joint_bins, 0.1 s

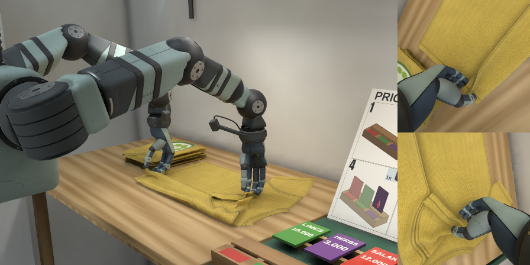R joints 107 -7 26 49 36 -50 -46, 583 -95 35, -49 -28 -83, 72 41 -56, 30, tips 13 18 104, 18 61 105, 3 60 105, -11 61 102. L joints 112 16 36 69 54 -39 -38, 522 214 35, -66 2 -75, -75 2 66, 30, tips 13 -18 104, 17 -61 105, 3 -61 105, -11 -61 102. Torso joints 674. Base. Camera -234 -986 465, 59 77 -23, 78 -62 -5

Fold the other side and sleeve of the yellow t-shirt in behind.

128 130 130 129 127 132 128 95 128 128 128 128 128 128 128 128 128 128 128 128 129 131 130 132 126 134 130 95 128 128 128 128 128 128 128 128 128 128 128 128 128 128 128 128
